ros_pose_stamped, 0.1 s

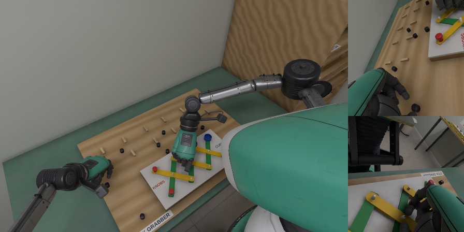R 394 -67 832, 0 -4 -100, -65 76 -3, 6, tips 18 32 107, 18 60 108, 7 45 63, -10 43 56, -22 42 51. L 493 202 847, 0 1 -100, -56 83 0, 13, tips 15 -27 124, 15 -66 125, 6 -43 73, -10 -40 66, -21 -39 59. Base. Camera 109 220 1502, 54 -41 -73, -59 -81 2
right_pose: {position: {x: 0.3936, y: -0.0675, z: 0.8316}, orientation: {x: 0.345, y: -0.938, z: 0.017, w: 0.008}}
right_gripper: {position: 0.0058}
right_thumb: {thumb_x: 0.0176, thumb_y: 0.0317, thumb_z: 0.1067}
right_index: {index_x: 0.0181, index_y: 0.0604, index_z: 0.1076}
right_middle: {middle_x: 0.0066, middle_y: 0.0447, middle_z: 0.0632}
right_ring: {ring_x: -0.0098, ring_y: 0.0427, ring_z: 0.0560}
right_little: {little_x: -0.0221, little_y: 0.0418, little_z: 0.0514}
left_pose: {position: {x: 0.4935, y: 0.2018, z: 0.8471}, orientation: {x: -0.295, y: 0.956, z: 0.003, w: 0.001}}
left_gripper: {position: 0.0129}
left_thumb: {thumb_x: 0.0152, thumb_y: -0.0269, thumb_z: 0.1240}
left_index: {index_x: 0.0154, index_y: -0.0664, index_z: 0.1251}
left_middle: {middle_x: 0.0061, middle_y: -0.0432, middle_z: 0.0735}
left_ring: {ring_x: -0.0102, ring_y: -0.0400, ring_z: 0.0656}
left_little: {little_x: -0.0214, little_y: -0.0392, little_z: 0.0593}
base: {forward: 0.0000, left: 0.0000, turn_left: 0.000}

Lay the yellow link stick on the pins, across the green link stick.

right_gripper: {position: 0.0000}
right_thumb: {thumb_x: 0.0179, thumb_y: 0.0370, thumb_z: 0.1034}
right_index: {index_x: 0.0191, index_y: 0.0540, index_z: 0.1045}
right_middle: {middle_x: 0.0066, middle_y: 0.0448, middle_z: 0.0632}
right_ring: {ring_x: -0.0100, ring_y: 0.0422, ring_z: 0.0565}
right_little: {little_x: -0.0216, little_y: 0.0415, little_z: 0.0517}
left_pose: {position: {x: 0.4936, y: 0.2018, z: 0.8473}, orientation: {x: -0.295, y: 0.956, z: 0.003, w: 0.001}}
left_gripper: {position: 0.0169}
left_thumb: {thumb_x: 0.0151, thumb_y: -0.0247, thumb_z: 0.1243}
left_index: {index_x: 0.0153, index_y: -0.0683, index_z: 0.1253}
left_middle: {middle_x: 0.0060, middle_y: -0.0433, middle_z: 0.0743}
left_ring: {ring_x: -0.0098, ring_y: -0.0403, ring_z: 0.0660}
left_little: {little_x: -0.0212, little_y: -0.0392, little_z: 0.0602}
base: {forward: 0.0001, left: -0.0001, turn_left: 0.000}
